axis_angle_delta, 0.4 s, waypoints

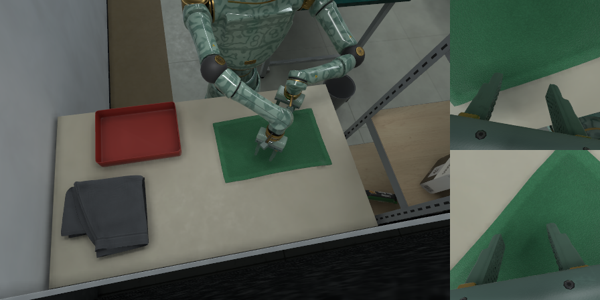R 637 -83 102, 27 -20 -94, -61 -79 0, 54. L 445 72 97, 1 1 -100, -62 -78 -1, 56. Base. Camera 971 -395 1136, -35 14 -93, 24 97 6

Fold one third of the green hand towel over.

right position: 0.0 0.0 0.0
left position: 0.0 0.0 0.0
base: 2.9 -4.0 11.0
